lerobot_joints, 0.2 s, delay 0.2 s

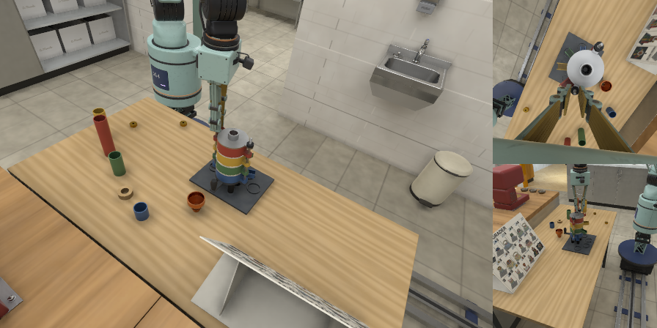R joints -53 40 80 0 60 -56, 557 706 259, 0 0 -100, 94 34 0, 21. Torso joints 83. Base. Camera 1126 1112 774, -64 -32 -70, -54 83 11
{"j1.pos": -53.3, "j2.pos": 40.3, "j3.pos": 80.3, "j4.pos": 0.0, "j5.pos": 59.7, "j6.pos": -56.4, "grip.pos": 12, "t1.pos": 82.9, "forward.pos": 0.0, "left.pos": 0.0, "turn_left.pos": 0.0}

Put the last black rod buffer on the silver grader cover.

{"j1.pos": -53.3, "j2.pos": 40.3, "j3.pos": 80.4, "j4.pos": 0.0, "j5.pos": 59.4, "j6.pos": -56.4, "grip.pos": 6, "t1.pos": 83.0, "forward.pos": 0.1, "left.pos": 0.2, "turn_left.pos": 0.0}
